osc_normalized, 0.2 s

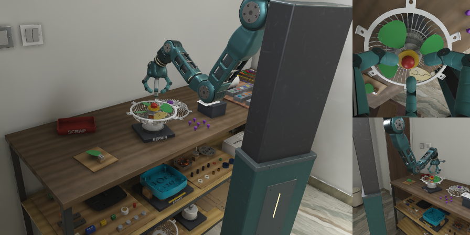R 509 170 1009, 1 -1 -100, -79 -61 -1, 45, tips 0 -31 136, 26 15 136, -26 15 136. Base. Camera -706 627 1530, 81 -38 -44, -39 -92 7

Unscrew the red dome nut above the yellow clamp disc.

[-0.091, 0.074, -0.007, 0.010, 0.010, 0.032, 0.40, 0.000, 0.000, 0.000, 0.000, 0.000, 0.000, 0.000, 0.000, 0.000, 0.000, 0.000, 0.000]
